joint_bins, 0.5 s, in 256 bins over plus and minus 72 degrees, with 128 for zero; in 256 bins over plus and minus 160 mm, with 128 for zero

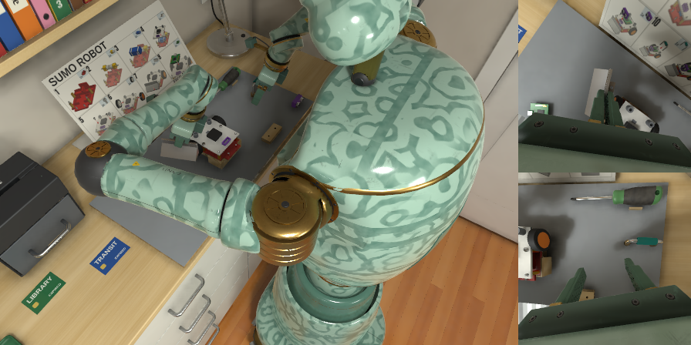R joints 113 59 -127 132 -139 67 49, 426 -234 93, 32 9 -94, 27 -96 -1, 70. L joints 97 19 -100 106 -147 107 80, 481 61 123, 31 14 -94, 40 -92 -1, 4. Torso joints 303. Base. Camera -42 491 897, 31 -49 -82, -84 -55 1

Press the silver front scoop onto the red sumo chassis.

128 128 128 128 128 128 128 162 132 114 131 122 132 149 157 0 128 128 128 128
